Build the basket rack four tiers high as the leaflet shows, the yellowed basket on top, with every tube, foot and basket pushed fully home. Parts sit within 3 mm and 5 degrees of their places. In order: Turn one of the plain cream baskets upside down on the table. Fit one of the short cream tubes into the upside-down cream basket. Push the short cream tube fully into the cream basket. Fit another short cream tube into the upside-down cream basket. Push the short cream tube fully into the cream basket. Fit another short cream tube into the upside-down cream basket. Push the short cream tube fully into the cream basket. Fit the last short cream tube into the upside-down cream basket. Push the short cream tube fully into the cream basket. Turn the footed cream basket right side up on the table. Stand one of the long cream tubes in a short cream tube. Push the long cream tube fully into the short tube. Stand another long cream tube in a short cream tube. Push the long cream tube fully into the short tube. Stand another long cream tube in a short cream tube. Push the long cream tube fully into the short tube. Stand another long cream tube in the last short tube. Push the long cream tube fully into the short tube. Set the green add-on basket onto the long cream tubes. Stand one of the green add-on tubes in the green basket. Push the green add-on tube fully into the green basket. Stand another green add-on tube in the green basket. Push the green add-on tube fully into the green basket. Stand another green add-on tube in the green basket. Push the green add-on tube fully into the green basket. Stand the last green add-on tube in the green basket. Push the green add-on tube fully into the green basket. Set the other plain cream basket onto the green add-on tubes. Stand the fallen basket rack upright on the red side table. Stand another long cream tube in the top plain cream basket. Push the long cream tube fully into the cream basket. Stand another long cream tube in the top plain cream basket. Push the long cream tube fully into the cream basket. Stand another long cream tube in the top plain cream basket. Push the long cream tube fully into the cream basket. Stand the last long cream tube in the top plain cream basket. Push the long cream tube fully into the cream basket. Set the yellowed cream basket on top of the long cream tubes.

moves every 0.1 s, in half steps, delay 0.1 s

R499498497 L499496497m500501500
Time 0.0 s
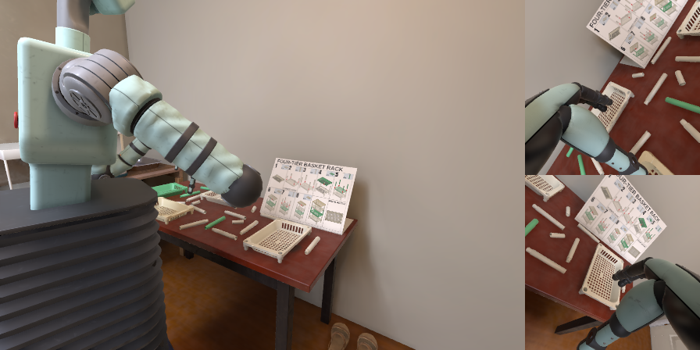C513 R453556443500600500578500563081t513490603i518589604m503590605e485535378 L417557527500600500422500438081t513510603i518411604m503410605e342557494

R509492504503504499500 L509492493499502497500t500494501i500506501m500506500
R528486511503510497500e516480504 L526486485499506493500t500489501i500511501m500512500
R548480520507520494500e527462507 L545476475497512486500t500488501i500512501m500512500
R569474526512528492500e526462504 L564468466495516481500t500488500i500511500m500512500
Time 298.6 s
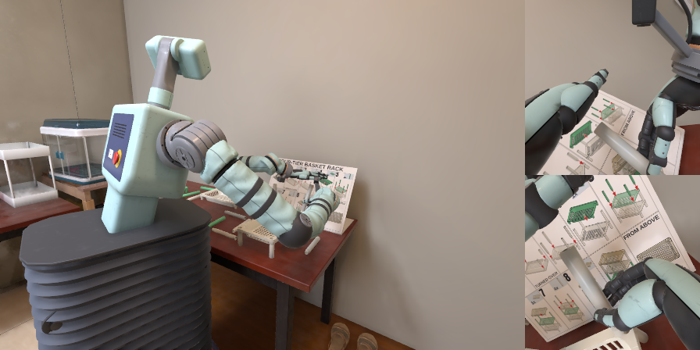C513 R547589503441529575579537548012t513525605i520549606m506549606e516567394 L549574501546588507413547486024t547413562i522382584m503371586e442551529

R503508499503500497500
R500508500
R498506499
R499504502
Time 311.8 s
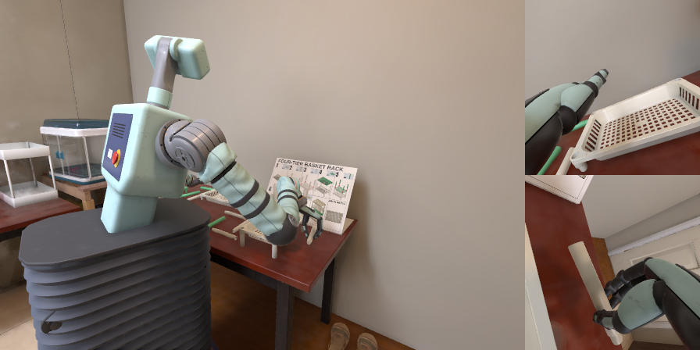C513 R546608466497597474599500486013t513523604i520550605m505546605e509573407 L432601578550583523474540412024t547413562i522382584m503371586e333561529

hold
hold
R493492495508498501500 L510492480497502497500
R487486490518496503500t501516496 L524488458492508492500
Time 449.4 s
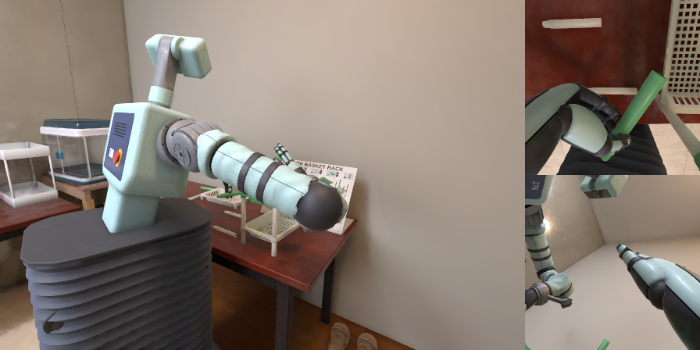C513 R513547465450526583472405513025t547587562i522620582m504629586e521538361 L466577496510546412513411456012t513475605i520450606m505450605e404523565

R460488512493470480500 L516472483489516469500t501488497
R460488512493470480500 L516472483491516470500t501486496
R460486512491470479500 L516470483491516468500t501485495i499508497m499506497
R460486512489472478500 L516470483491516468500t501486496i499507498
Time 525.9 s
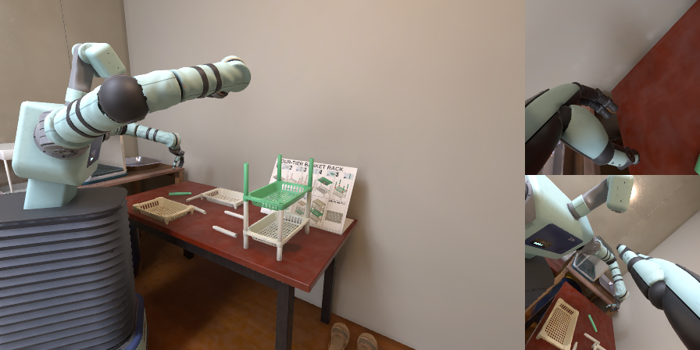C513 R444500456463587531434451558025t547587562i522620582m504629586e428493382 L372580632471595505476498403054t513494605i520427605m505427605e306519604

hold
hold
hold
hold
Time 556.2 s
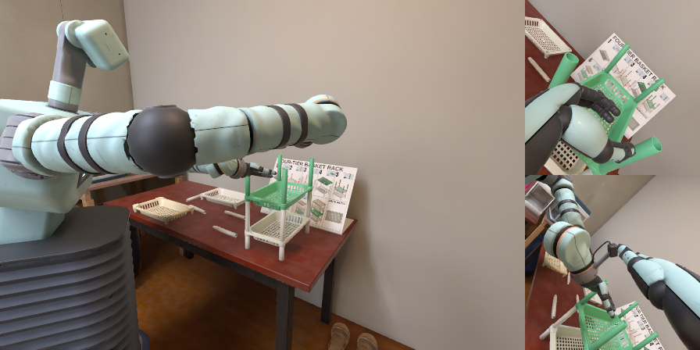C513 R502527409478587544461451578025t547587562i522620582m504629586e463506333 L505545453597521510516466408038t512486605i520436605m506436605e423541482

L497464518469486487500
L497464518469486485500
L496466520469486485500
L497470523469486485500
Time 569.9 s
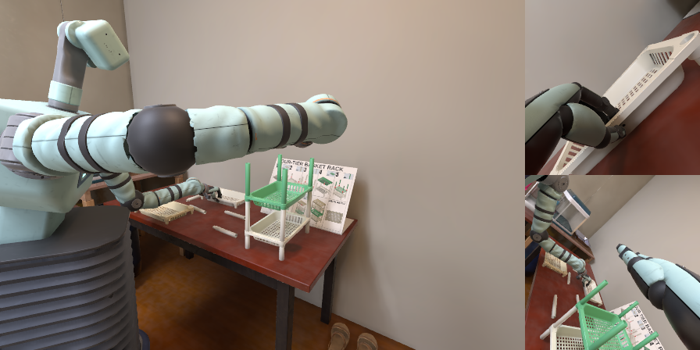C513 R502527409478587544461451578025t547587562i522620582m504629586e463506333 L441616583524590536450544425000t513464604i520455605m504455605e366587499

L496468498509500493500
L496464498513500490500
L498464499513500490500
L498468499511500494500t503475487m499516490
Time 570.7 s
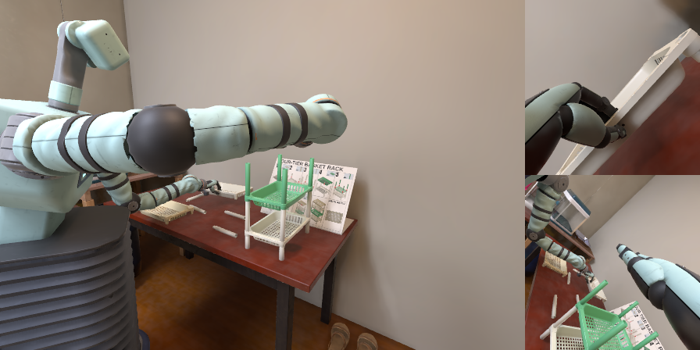C513 R502527409478587544461451578025t547587562i522620582m504629586e463506333 L441605583532582547454557432000t513464604i520455605m506456605e364588495

hold
L504478491499506497500
L510456480498510495500e477498525
L517436470497516492500e467494538
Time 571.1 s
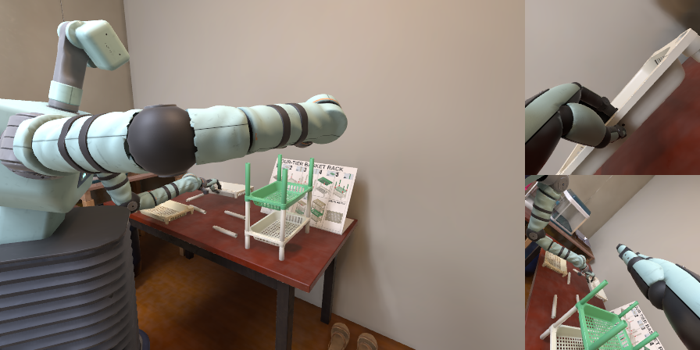C513 R502527409478587543461451578025t547587562i522620582m504629586e463506333 L442602582534582546453557433000t513464604i520455605m506456605e363588496

R496496500 L522420462495522491500e473490539
L526414457495524491500e485488537
L528414453495526491500e493486538
L531414452495528491500
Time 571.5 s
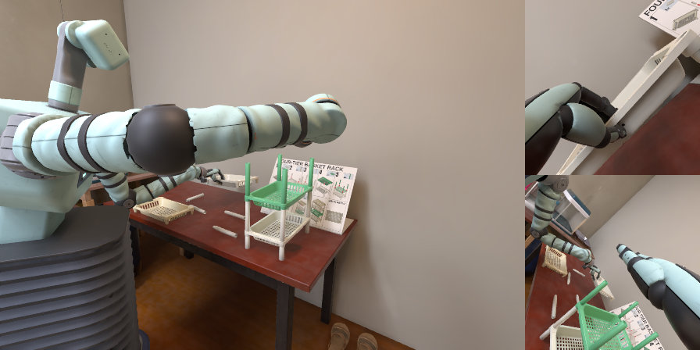C513 R502527409478587544461451578025t547587562i522620582m504629586e463506333 L448586573545581537446558439000t513464604i521455605m506456605e357587503

L531416452495530491500
L531416450497530492500
L532416448496530494500t503476488
L532418448498532495500
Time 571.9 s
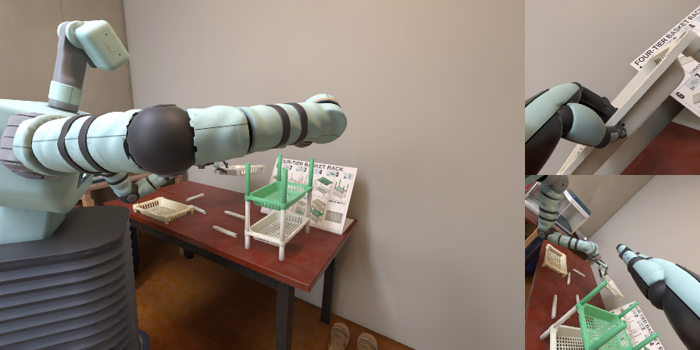C513 R502527409478587543461451578025t547587562i522620582m504629586e463506333 L455568562556579524437560450000t513464604i521455605m506456605e357583512

L535420447500532496500
L536420445499534497500
L538422444501534498500
L539424443503534499500
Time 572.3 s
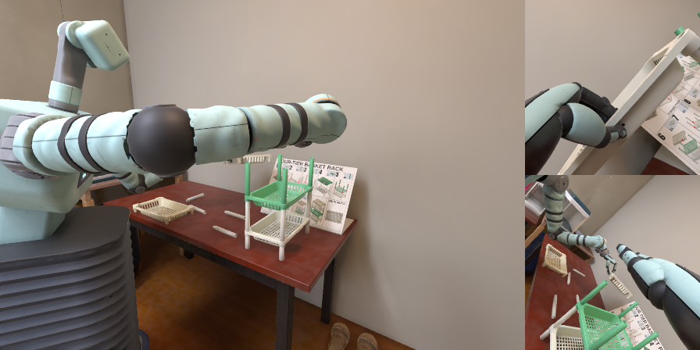C513 R502527409478587543461451578025t547587562i522620582m504629586e463506333 L464551549562578509428560466000t513464604i521455605m506456605e361576522

L540428441502536501500
L540430439504536502500e553450528
L542432435506536502500e561448521
L543436433507536503500t502476488m497516489e563446515
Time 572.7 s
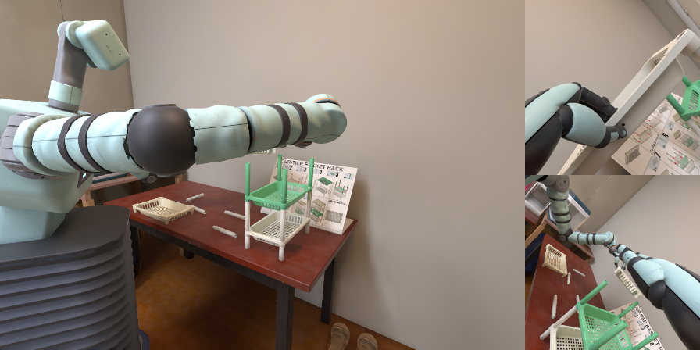C513 R502527409478587543461451578025t547587562i522620582m504629586e463506333 L474535534560580494420560491000t513464604i521455605m506456605e374562531

L545440434507536503500
L545444432507536505500
L546448430508534506500
L547454428511534505500
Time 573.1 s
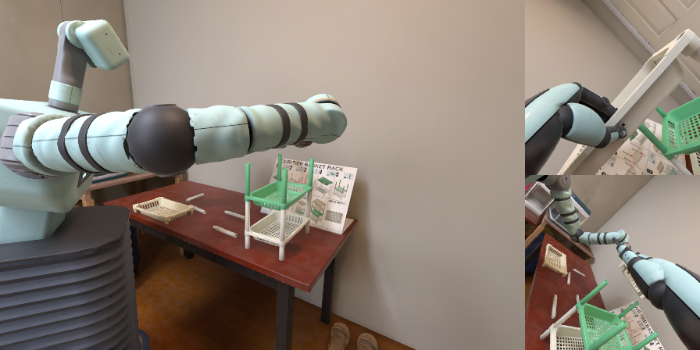C513 R502527409478587543461451578025t547587562i522620582m504629586e463506333 L483526521554582484418556513000t513464604i521455605m506456605e385553533

L548460427510534506500e577448471
L548466425510532506500
L548476427512530507500
L542490435510526506500
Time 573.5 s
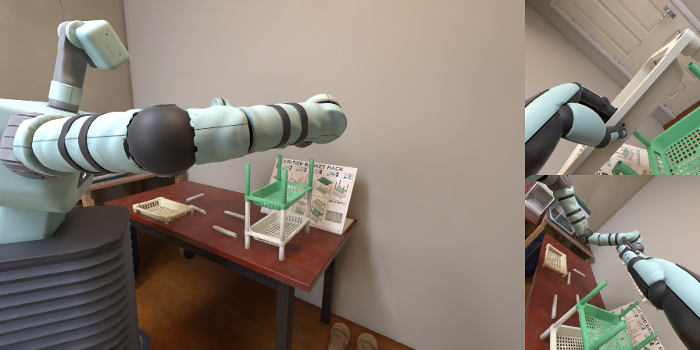C513 R502527409478587543461451578025t547587562i522620582m504629586e463506333 L494519504545587479422549538000t513464604i521455605m506456605e400541528

L534504445507522503500
L522520463506514502500
L510528480504508502500
L503526493
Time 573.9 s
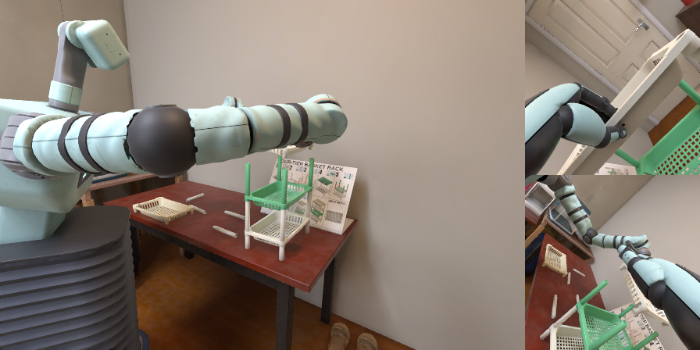C513 R502527409478587544461451578025t547587562i522620582m504629586e463506333 L501522494538590478426544551000t513464604i521455605m506456605e409535521

L499516497
L498506499
hold
hold
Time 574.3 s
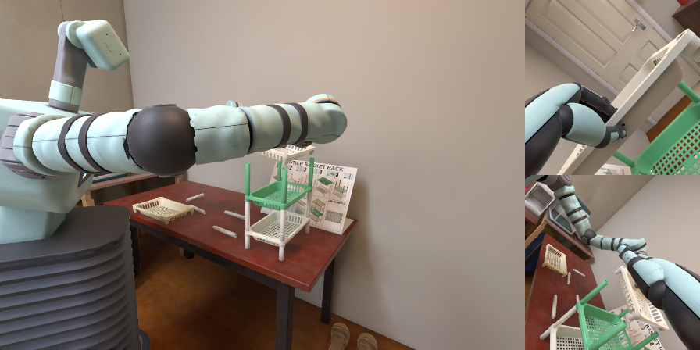C513 R502527409478587544461451578025t547587562i522620582m504629586e463506333 L502526493538590478427544552000t513464604i521455605m506456605e409537520

Lt502477488m497517488
hold
hold
L496496500
L493496501
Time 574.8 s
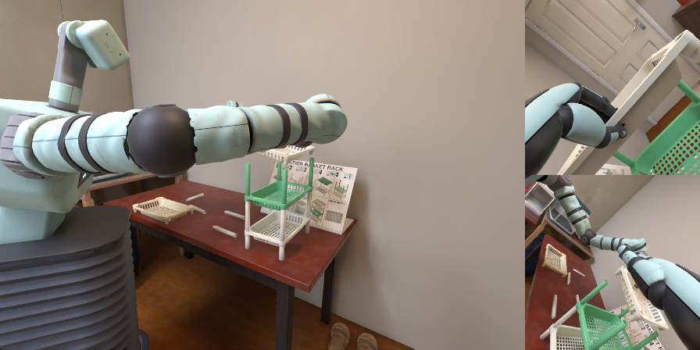C513 R502527409478587544461451578025t547587562i522620582m504629586e463506333 L502526493538590478427544552000t513464604i521455605m506456605e409537520

hold
hold
hold
L498504499498504499500
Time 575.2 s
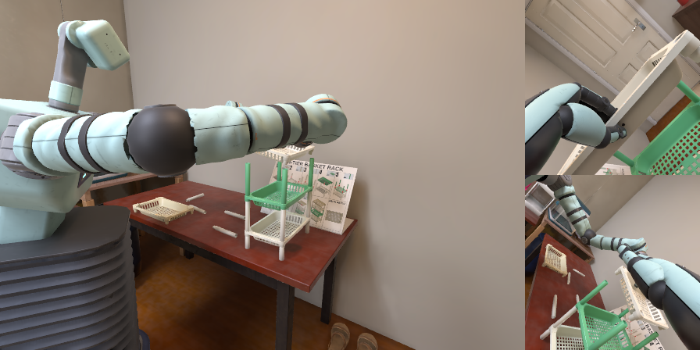C513 R502527409478587544461451578025t547587562i522620582m504629586e463506333 L502526493538590478427544552000t513464604i521455605m505456605e409537520

L501512498498508499500
L501514498
L498512499
L498508499
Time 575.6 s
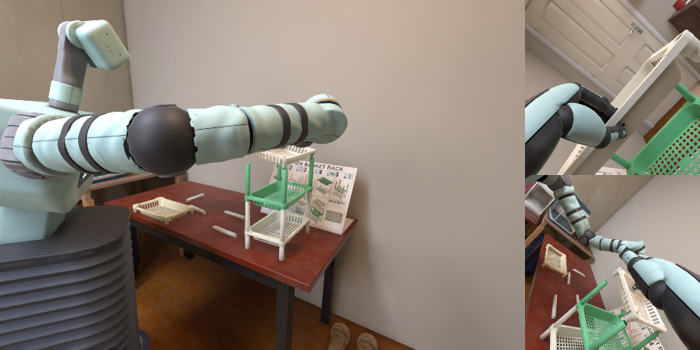C513 R502527409478587544461451578025t547587562i522620582m504629586e463506333 L502529493537590476429544554000t513464604i521455605m505456605e409539519

L500504500
L502502496
L502500494499500497500
L499506497496500494500
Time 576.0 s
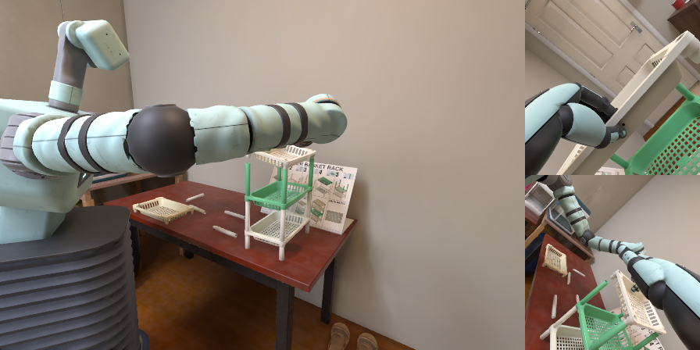C513 R502527409478587544461451578025t547587562i522620582m504629586e463506333 L503531492538590476429544554000t513465604i521455605m505456605e409540519

L495514502494500489500
L493514506492500488500
L491514505492500488500t502477489i496514493
L492514503494500489500
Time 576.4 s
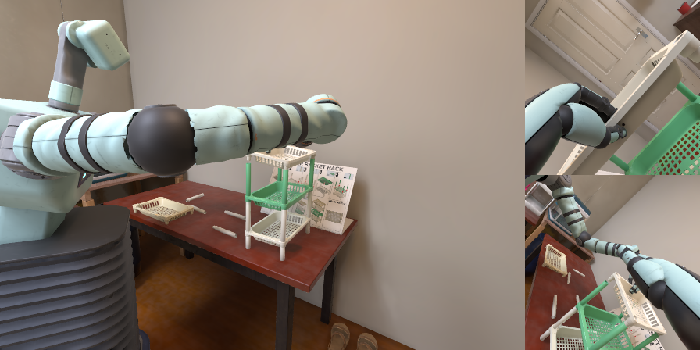C513 R502527409478587544461451578025t547587562i522620582m504629586e463506333 L503534493544585472432552552000t513465604i520455605m505456605e407545518

L492512503493500491500
L493510501495500491500
L495508502496500494500
L495504502498500495500
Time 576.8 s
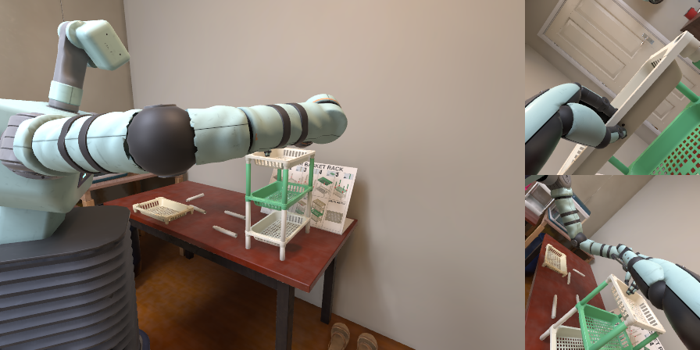C513 R502527409478587544461451578025t547587562i522620582m504629586e463506333 L502537493550581469436559550000t513465604i520455605m505457605e404551517

L495504502497500497500
L496502500
L498502499
hold
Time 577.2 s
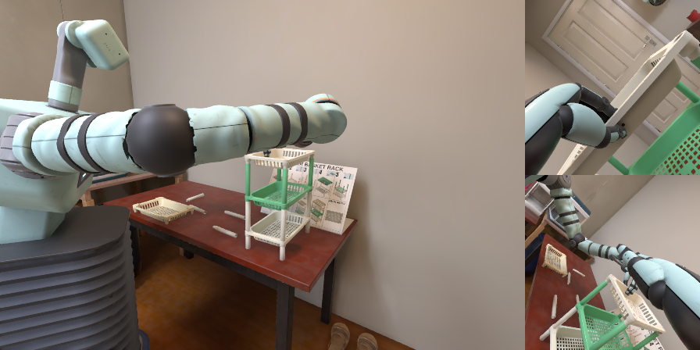C513 R502527409478587544461451578025t547587562i522620582m504629586e463506333 L502538493551579467437561549000t513464604i520455605m505456605e403553517

hold
L497502501
Lt501478489m498517488
L497496501
hold
L498498499
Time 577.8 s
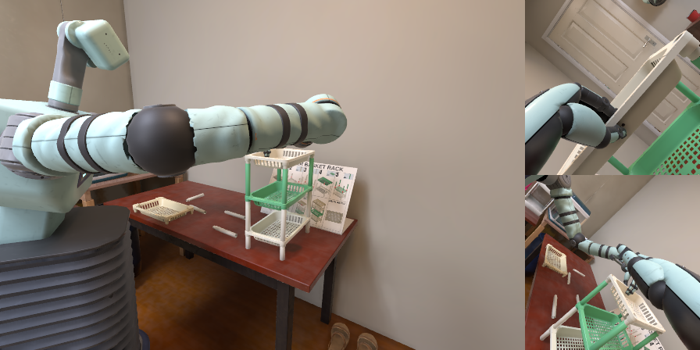C513 R502527409478587544461451578025t547587562i522620582m504629586e463506333 L502538493551579467437561549000t513465604i520455605m505457605e403553517

hold
hold
L497496501
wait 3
Lt501483493i497511495m499513492
Lt500494498i499504499m500505498
Lt500501500i500499500m500499500
Lt500501500
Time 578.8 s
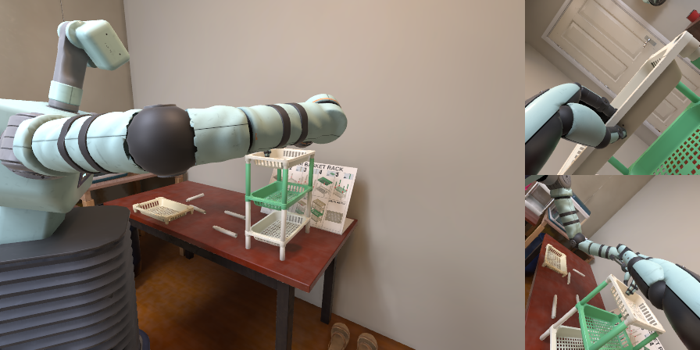C513 R502527409478587544461451578025t547587562i522620582m504629586e463506333 L502538493551580467437560549000t513465604i520454605m505456605e403553517

Lt500502499i500498499m500499499
Lt500502499m500498499
Lt500506500i500494500m500494500
Lt500512501i500488501m500487500
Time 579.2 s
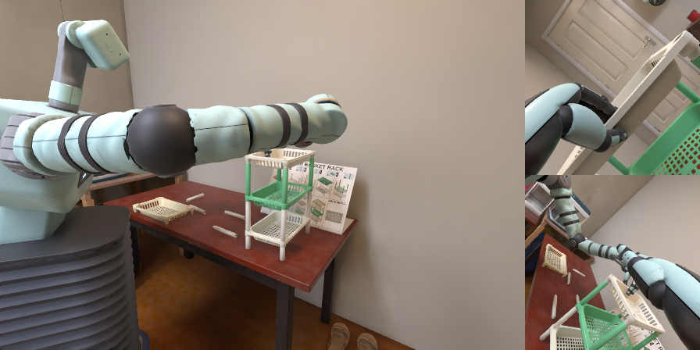C513 R502527409478587544461451578025t547587562i522620582m504629586e463506333 L502538493551579467437561549003t513468603i520452605m505453605e403553517

Lt500513501i500488501m500488500
Li500493500m500492500
hold
hold
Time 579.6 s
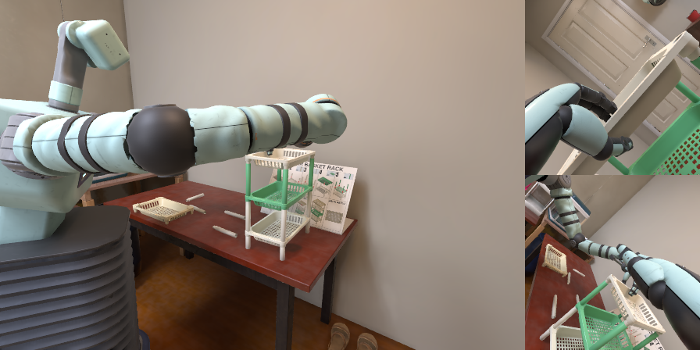C513 R502527409478587544461451578025t547587562i522620582m504629586e463506333 L502538493551579467437561549027t513480604i520440605m505441605e403553517

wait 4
L496490500
L495456502
L495426502
L493444501
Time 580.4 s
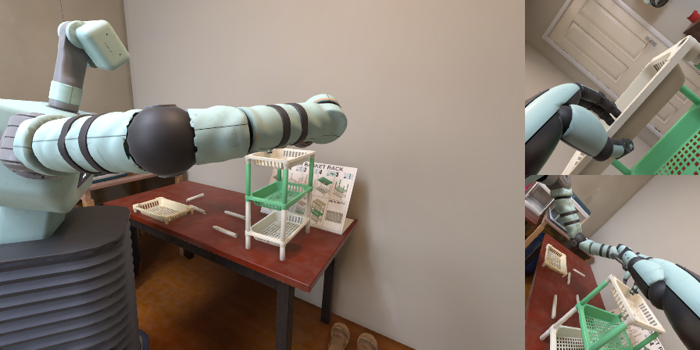C513 R502527409478587544461451578025t547587562i522620582m504629586e463506333 L502534493551579467437561549029t513481604i520440605m505440605e404551518

L496478500
hold
L497498501
hold
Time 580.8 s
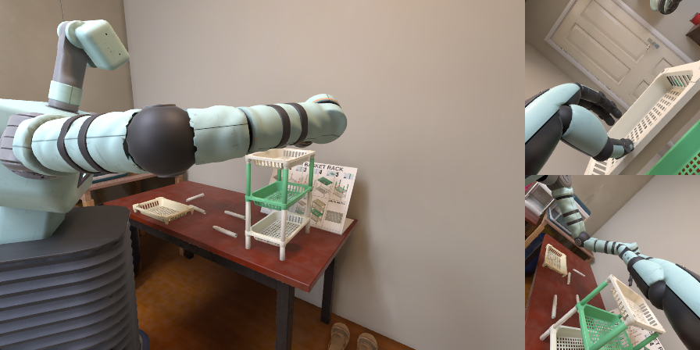C513 R502527409478587544461451578025t547587562i522620582m504629586e463506333 L501527494551580467437561549029t513482604i520440605m505440605e405546519

Rt508494503i500496504m500498502
Rt519473516i499487512m500489509
Rt512448532i499479518m501476516
Rt485429538i498474518m501472515
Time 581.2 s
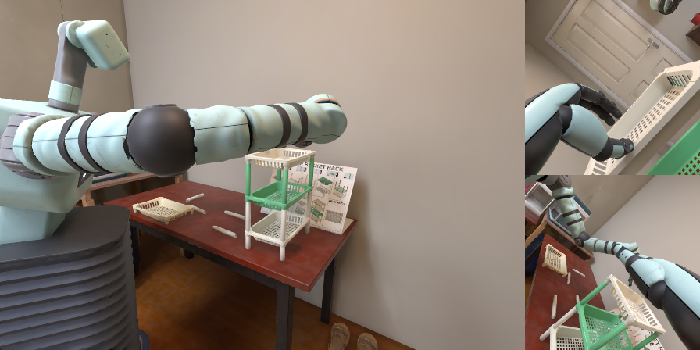C513 R502527409478587544461451578028t555580567i522615587m504625589e463506333 L501527494551579467437561549029t513482604i520440605m505440605e405547519

Rt451427527m501477509
Rt453449511m501486504
Rt473474500m501491502
Rt491488497
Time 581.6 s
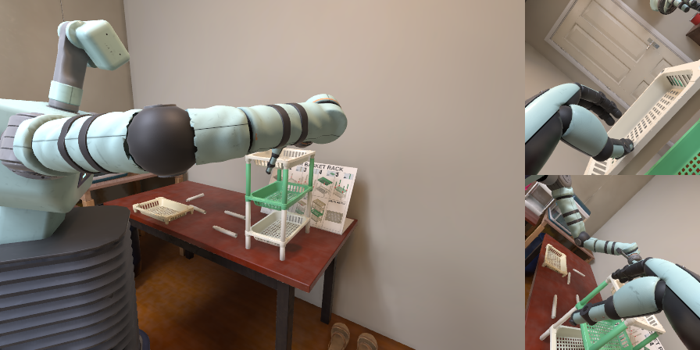C513 R502527409478587544461451578079t525501606i520589604m505595605e463506333 L501527494551579467437561549029t513482604i520440605m505440605e405547519

Rt495495498m500497500 L497494501
L497476501
L496452498
L496426498
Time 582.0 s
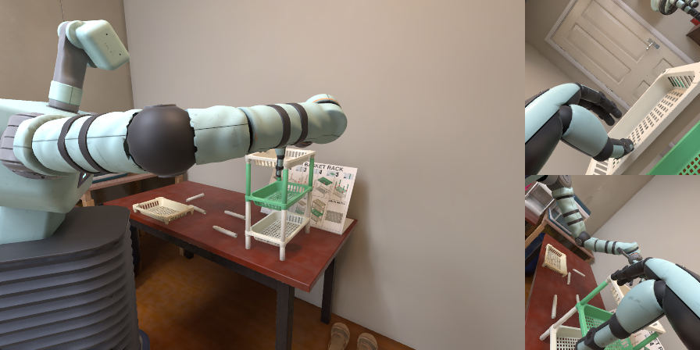C513 R502527409478587544461451578081t514490603i520588605m506590605e463506333 L501525494551579467437561549029t513482604i520440605m505440605e405545520

Rt499500500 L497408501
L497404501
L496410498
L496430500
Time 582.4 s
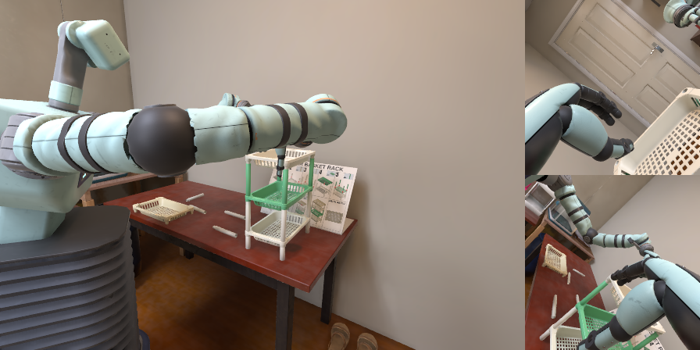C513 R502527409478587544461451578081t513489603i520588605m506590605e463506333 L501507494551580467437560549029t513482604i520440605m505440605e410533521

L497456501
L497478501
hold
hold
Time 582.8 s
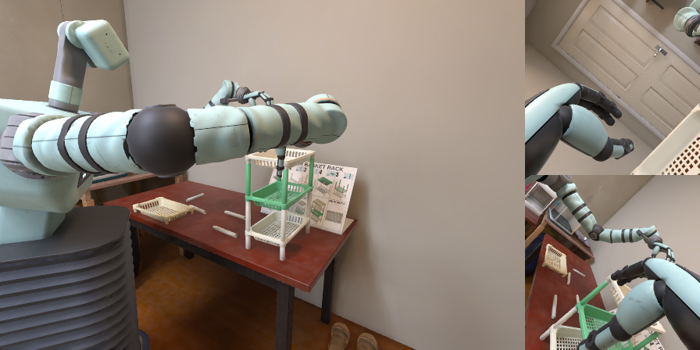C513 R502527409478587544461451578081t512489603i520588605m506590605e463506333 L501497494551580467437560549029t513482604i520440605m505440605e412525521

hold
B501500500
B508499500
B518497500
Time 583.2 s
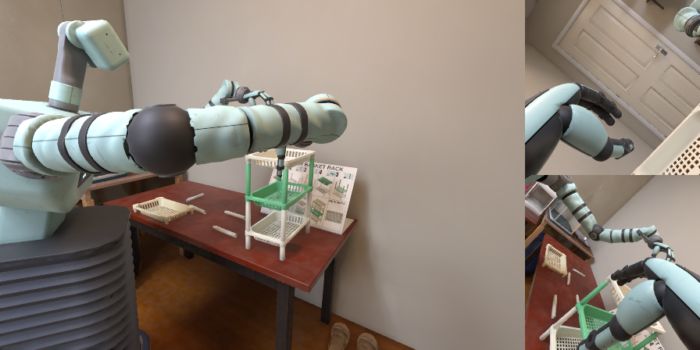C513 R503526409478587544461451578081t512489603i520588605m506590605e464506333 L502496494551579467437561549029t513482604i520440605m505440605e413525522

B529496500
B539494500
B546493500
B551493500
